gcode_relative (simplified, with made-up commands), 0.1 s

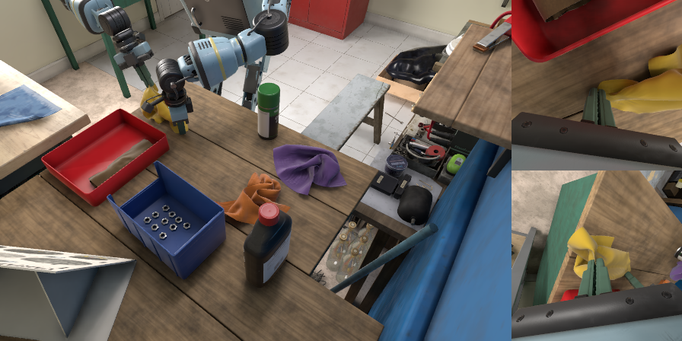R 486 -54 76, 10 42 -90, -45 83 33, 2. L 590 124 13, -5 -6 -100, -76 -64 8, 2. Base. Camera 1253 670 750, -60 -26 -75, -39 92 -1

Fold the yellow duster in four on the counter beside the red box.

T1 G91 G1 X-0.6 Y-0.2 Z0.2 A0.2 B-0.5 C0.0 S13.0
T2 G91 G1 X0.0 Y0.0 Z0.0 A0.0 B0.0 C0.0 S0.2
